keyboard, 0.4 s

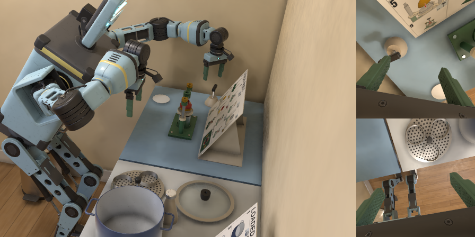R -83 803 1354, 0 100 0, -18 0 -98, 110. L 258 938 1921, -1 100 -1, -83 -1 -56, 81. Base. Camera 1132, 5 53 85, 100 -9 0

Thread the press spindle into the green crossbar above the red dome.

L> d28 f44 w50 q31
